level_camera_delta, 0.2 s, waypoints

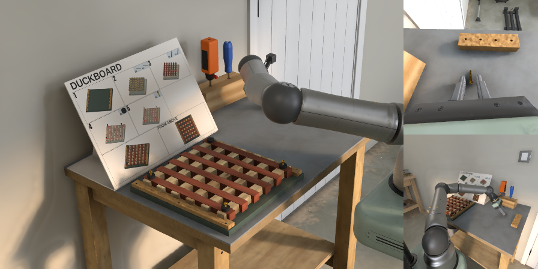R 191 881 1880, 32 78 54, 86 0 -51, 22. Base. Camera 897, -2 46 89, 100 4 0

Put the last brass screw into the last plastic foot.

R500500500500500500478
